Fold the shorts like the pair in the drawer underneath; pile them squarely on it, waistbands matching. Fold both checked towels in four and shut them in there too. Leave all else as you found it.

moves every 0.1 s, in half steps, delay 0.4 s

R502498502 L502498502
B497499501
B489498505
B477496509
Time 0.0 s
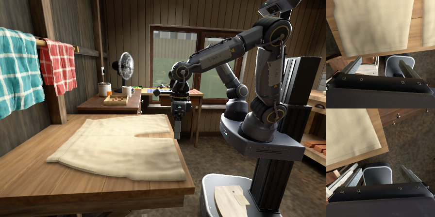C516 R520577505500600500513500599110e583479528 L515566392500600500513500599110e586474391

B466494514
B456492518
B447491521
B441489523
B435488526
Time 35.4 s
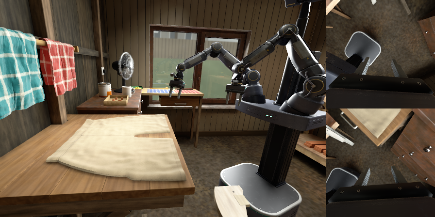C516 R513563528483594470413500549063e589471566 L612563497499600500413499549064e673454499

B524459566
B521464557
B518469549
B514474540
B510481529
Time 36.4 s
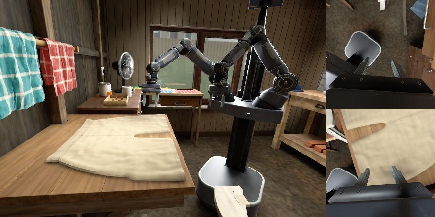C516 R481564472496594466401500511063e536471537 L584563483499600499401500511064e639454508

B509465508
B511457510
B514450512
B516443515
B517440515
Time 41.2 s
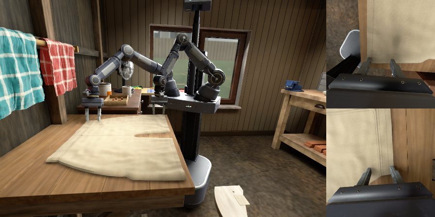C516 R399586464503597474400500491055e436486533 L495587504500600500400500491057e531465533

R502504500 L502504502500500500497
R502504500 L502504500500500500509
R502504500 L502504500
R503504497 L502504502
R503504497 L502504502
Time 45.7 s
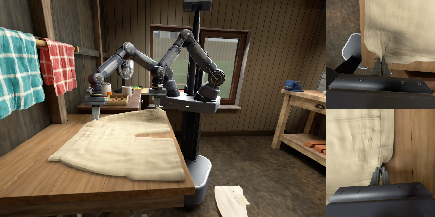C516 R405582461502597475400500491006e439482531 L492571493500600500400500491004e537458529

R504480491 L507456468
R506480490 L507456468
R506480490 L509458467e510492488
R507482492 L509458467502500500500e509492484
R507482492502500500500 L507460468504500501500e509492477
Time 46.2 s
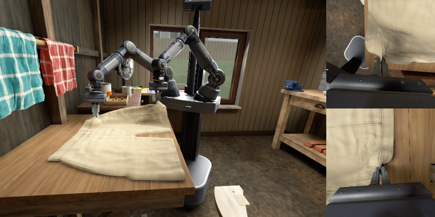C516 R405578459502597475400500491006e440480531 L493559484500600500400500491004e542454525

R506482490 L507462468506500501500
R506482490504498499500 L509460465506500501500
R506480490 L510460463504500501500
R506482490502500502500 L510462463504500501500
R506482490502500502500 L510462463504500501500
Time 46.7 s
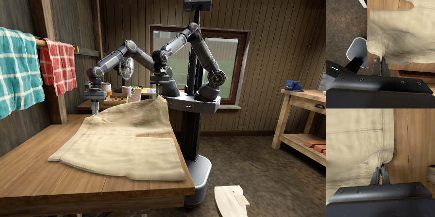C516 R407573456503597476400500491006e442479529 L495548475500600504400500491004e545451521

R506482490504500499500 L508464463504500501500
R507484492 L508470470504500499500
R505490495 L508480480504500499500
L506490490
hold
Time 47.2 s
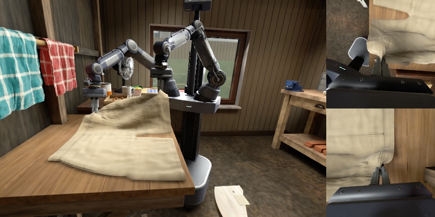C516 R408568453503598479400501491006e443479527 L497538465499600508400499491004e548449513

hold
R502498502
hold
hold
hold
B501500500
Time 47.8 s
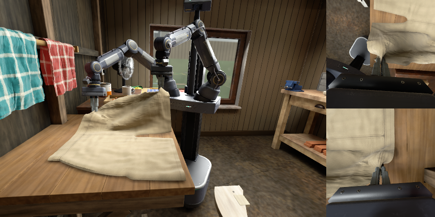C516 R408568452503598479400501491006e444479526 L497536463499600509400500491004e549449510

B506503500
B516509500
B528515500
B538521500
B546525500
B552528500
B557531500
B558531500
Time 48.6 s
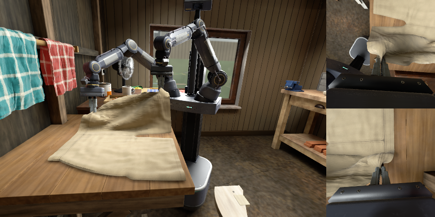C516 R408568443503598479400501491006e444479514 L497536453499600509400500491004e548450498

B555530500
B552528500
B544524500
B535519500
B526514500
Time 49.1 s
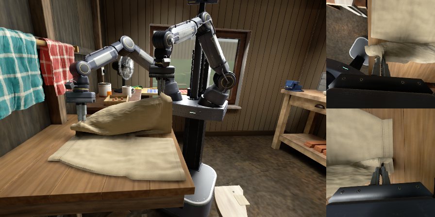C516 R408568410503598479400501491006e444479481 L497536421499600509400500491004e549450465

B514507500
hold
hold
hold
hold
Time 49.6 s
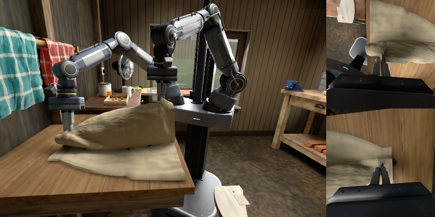C516 R408568388503598479400501491006e444478463 L497536398499600509400500491004e549449447

hold
hold
hold
hold
hold
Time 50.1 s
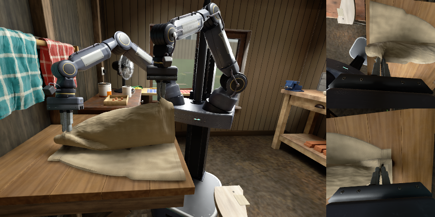C516 R408568388503598479400501491006e444479462 L497536398499600509400500491004e548450446

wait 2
R502492508504500501500 L504492507502500500500
R501484516508500500500 L503486514504500501500
R501476522511500502500 L503480522506500501500
R502474528515500503500 L504478528510500500500
R503472532517500502500 L503476532511500502500
R501474533517500502500 L502476530511500502500
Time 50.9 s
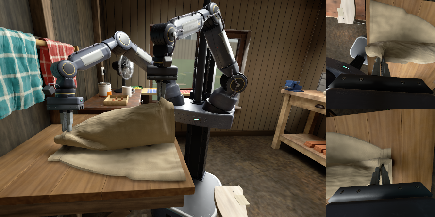C516 R408566390503598483400502491006e444478462 L497535400499599511400500491004e549449447

R501474533517500502500 L503476532511500502500
R501476534517500502500 L501478533510500500500
R501478534517500502500 L501480534510500500500
R501480534517500502500 L503482534513500501500
R501482534517500502500 L503484534513500501500
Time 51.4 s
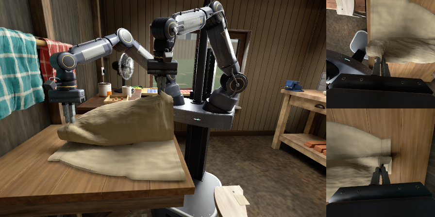C516 R408560398501600496400501491006e447474462 L497529407498598520400500491004e553447447

R501482534517500502500 L503486532511500502500
R500484537517500502500 L501488534510500500500
R502486536517500502500 L502490536510500500500
R502488536517500502500 L502490536511500502500
R502486538519500502500 L502490536511500502500
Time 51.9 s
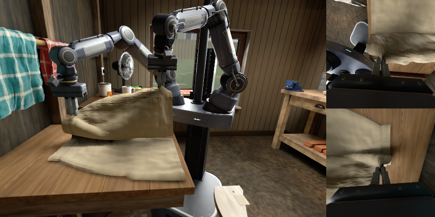C516 R407555407499599512400500491006e449472462 L497525416497595530400500491004e556445447

R502486538519500502500 L502490536511500502500
R502488538519500502500 L500490539511500502500
R501490541519500502500 L502490538511500502500e502498510
R501490541517500502500 L502492538511500502500e502498510
R501490541517500502500 L500494539510500500500
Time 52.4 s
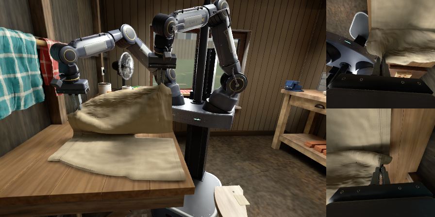C516 R407552418497596529400500491006e451470462 L496523427496592540400500491004e558444448

R502490538516500501500 L500494539510500500500
R503494532515500501500 L501496531509500502500
R503496522511500502500 L503496522507500503500
R503496512 L505498511
hold
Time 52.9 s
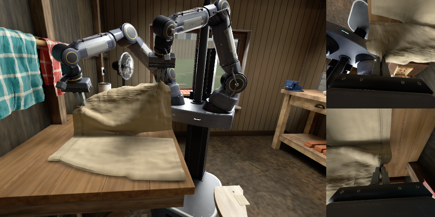C516 R407550428496590544400500491006e452469462 L496521437496588548400500491004e559443450

hold
L502498500
hold
hold
hold
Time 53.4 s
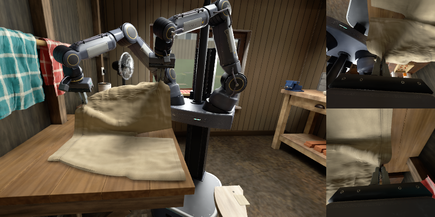C516 R407550430496588547400500491006e453469461 L496521439495586550400500491004e560443450

hold
hold
hold
hold
hold
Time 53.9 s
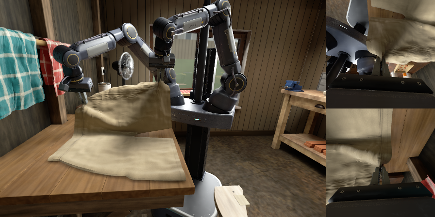C516 R407550430496588547400500491006e453469461 L496521439495587550400500491004e560443450

hold
hold
hold
R502500498502500500500 L503502495502500500500
R501500494 L506504489504500499500
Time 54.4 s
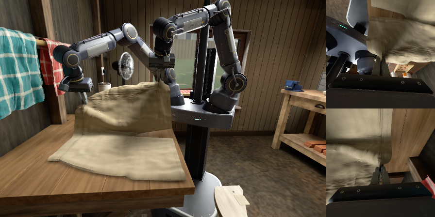C516 R407550430496588547400500491006e452469461 L496521439495587550400500491004e560443450

R501504487502498500500 L506508482506500501500
R503504485504498501500 L506508480509500502500
R503504485504500501500 L507510478509500502500
R501506485504500501500 L507512476508500500500
R501506485 L507512478508500500500
R501506487504500501500 L506512478510500500500
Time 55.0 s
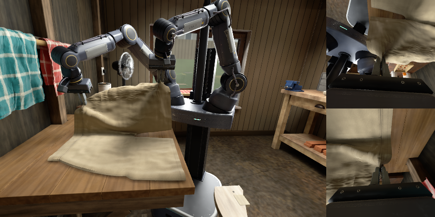C516 R406551428496587548400500491006e452471459 L496523435495584554400500491004e558444447

R503504487 L506512478511500502500
R503506485504500499500 L507514478509500502500
R501506487504500499500 L507512478508500500500
R501506487504500501500 L506512478508500500500
R501506487 L506514478509500502500
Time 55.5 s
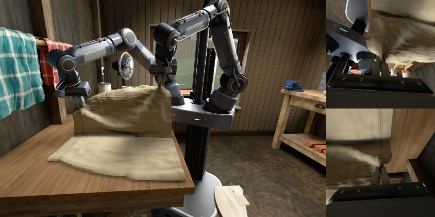C516 R406553424495586552400500491006e452476454 L497526429495579561400500491004e555447440

R503506487502498502500 L506516480509500502500
R502506489 L506514480508500500500
R502508489502500500500 L506514480506500501500
R502508489 L506516480506500501500
R502508489502500500500 L506516480506500501500
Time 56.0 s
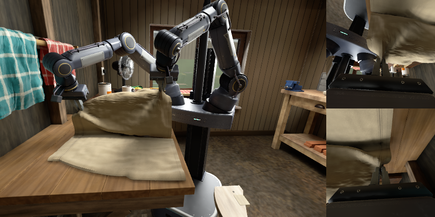C516 R406555420495584554400500491006e452482450 L498530423494574567400500491004e551451433

R502508489 L506516480506500501500
R502510489 L506516480506500501500
R502508489502500502500 L506518480506500501500
R502508489 L504518481506500501500
R502508489 L506518480506500501500
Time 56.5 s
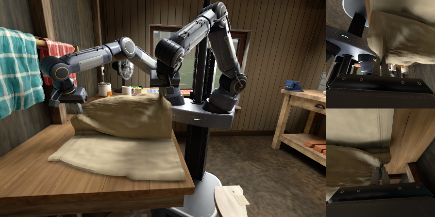C516 R406558416495583555400501491006e452487446 L499535417494569572400500491004e548455427

R502510491 L506518482506500501500e483526477
R502510491 L504518483506500501500
R502510491502500500500 L504520483506500501500
R502508491 L505516487506500501500
R501504496 L504510491
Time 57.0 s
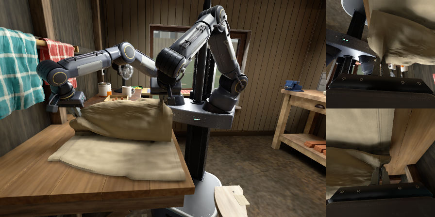C516 R406561413495582556400500491006e452492443 L500540412493565576400500491004e545460420

R502500500
hold
hold
hold
hold
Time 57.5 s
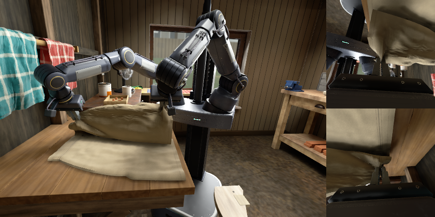C516 R406563412495582557400501491006e452497441 L500544409493562578400500491004e543465416

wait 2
R501498504
R502498508 L503500505 B501501500
R501496512 L502500510 B503502501
R499496516 L501498514 B505504501
R498498521 L500498518 B507505502
R497498525 L499498523 B508505502
R496496529 L497498525 B510506502
R497498531500502502500 L496498528500502500500 B511507502
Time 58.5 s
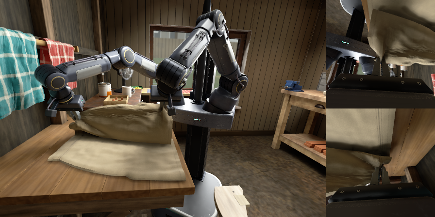C516 R406563412495582557400501491006e452495441 L500544409493562578400500491004e544464416

R496498536 L497498531 B512508503
R496498538 L497498533 B512509503
R496496540 L497498535 B513509503
R496496540500500500500 L497498535500502500500 B513509503
R494498540500502500500 L496498536 B513509503
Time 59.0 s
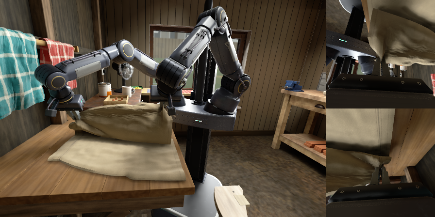C516 R406563412495582557400500491006e452488438 L500544409493562578400500491004e545462413

R495498542 L496498538 B513510503
R496496540 L497498535 B513510503
R496496536500500500500 L499498533500502500500e492496518 B513509503
R496498536 L497498531e492498518 B512508503
R497498531 L496500528 B511507503
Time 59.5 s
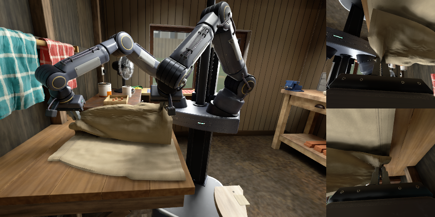C516 R406563412495582557400500491006e452481435 L500544410493562578400500491004e547459409

R496498529500502500500 L498498527 B510507502
R497496525 L499498523 B509506502
R499498523 L500500520500502500500 B507505502
R499496516 L501498516 B506504501
R501498514 L501498512 B504503500
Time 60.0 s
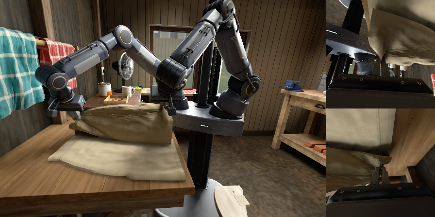C516 R406563412495582557400500490006e452476432 L500544409493562578400500490004e548457406

R502498508 L501498506
hold
hold
hold
hold
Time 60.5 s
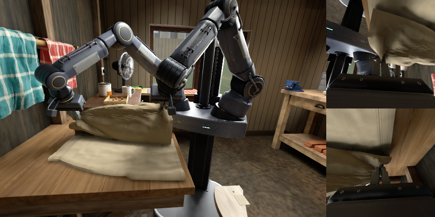C516 R406563412495582557400501491006e452474430 L500544409493562578400500491004e549457405

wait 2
R504498499 L503502497
R503500495 L504506491
R504502489502500502500 L504512483502500502500
R503504487504500501500 L504514479504500501500
R503504487504500501500 L504516479
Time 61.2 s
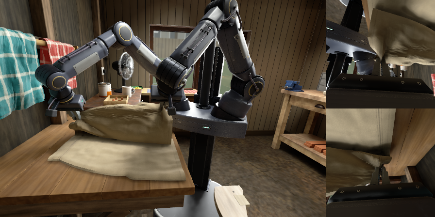C516 R406563412495582557400500491006e453475430 L500544409493562578400500491004e549457404

R503504487 L504516479502500500500
R505504487504500501500 L504516479502500500500
R505504487 L506516478504500501500
R505504487 L506516478
R505504487502500500500 L506516478502500502500
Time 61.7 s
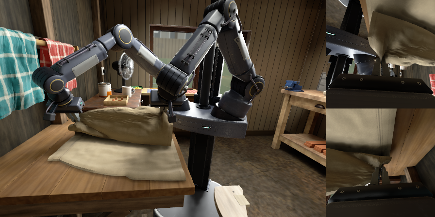C516 R406564409495580559400500491006e453478427 L500548404493560580400500491004e546461400

R503504487504500501500 L504516479502500500500
R503506487504500501500 L503516477502500500500
R505504487504500501500 L504514479502500502500
R506504489 L504516481504500501500
R504504489502500502500 L506516478
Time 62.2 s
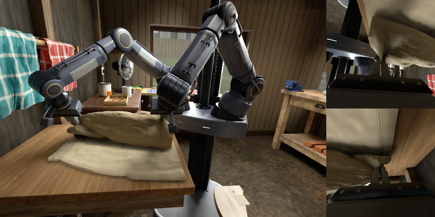C516 R407566405494578562400500491006e453482423 L501553397493558581400500491004e544466394

R503506487504500501500 L505516476502500500500
R505506487 L504516479502500502500
R506506489 L504516479504500501500
R504504489502500502500 L504516481
R503506487504500501500 L506516478502500500500
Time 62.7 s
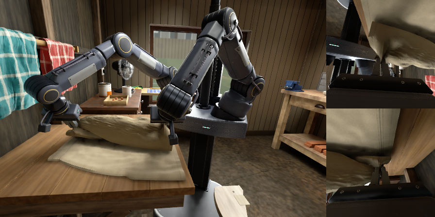C516 R408568401494576565400500491006e453487419 L501557392493555583400500491004e543472388

R505506487 L506516478
R506506489504500499500 L506516478502500502500
R506506489 L506516478e493528485
R504506489502498502500 L506516478
R504506489502498502500 L506516478
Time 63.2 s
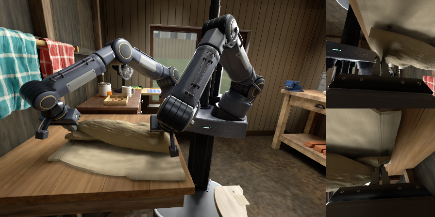C516 R408570398494574567400500491006e454493416 L501562386493553584400500491004e542478383

R504506489 L506518478502500500500
R503508487502500500500 L504518479
R504508489502500502500 L504518481
R504508489502500502500 L504516481
R506506489502500502500 L506516478
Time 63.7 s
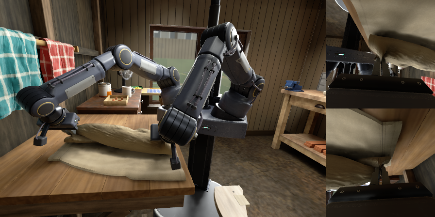C516 R409572394494573569400500491006e455498413 L502566380492552585400500491004e541485379

R504508489502500500500 L506516478502500500500
R504508489502500500500 L506516478
R504508491504500501500 L506518478
R504508491 L506516480500500502500
R503506493 L505514485
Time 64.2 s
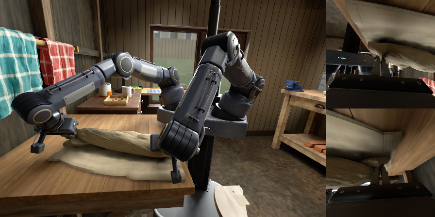C516 R409575391494571570400500491006e456506410 L502571374492551586400500491004e541492375

R503502497 L504508489
R502500500
L504500499
hold
R503498503
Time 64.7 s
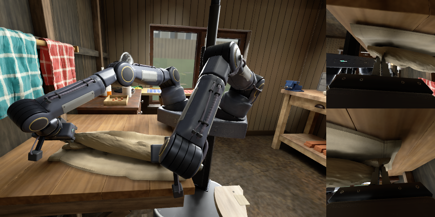C516 R410577388494570572400500491006e457513408 L503575369492550586400499491004e542498371

hold
hold
R502500500 L503500497
R502502498 L503504493
R503504497498500498500 L504508491
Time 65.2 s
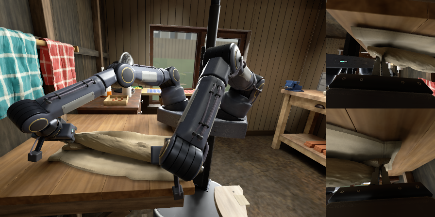C516 R410577388494570571400500491006e457513408 L503576369492550586400499491004e542498371

R503504495496500499500 L504510489
R503506493494498499500 L506512489
R505506493 L506512489
R505506493496500501500 L505510487500500498500
R503508493494500501500 L503510487
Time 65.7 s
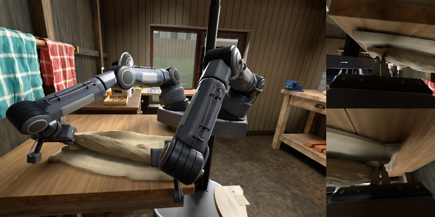C516 R410579386494571570400500491006e457516407 L503577367492550586400499491004e542501370

R503506495494500499500 L505510487
R503504495494500499500 L506510489
R503506493 L506512489
R503506493496498501500 L503512487
R503506497496498499500 L504508489
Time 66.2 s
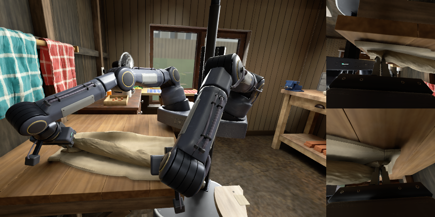C516 R410581384494574567400500491006e457517407 L504581363492550586400500491004e543506368

R502500500 L505506493
R502500502 L503502497500500500500
L504500499
hold
hold
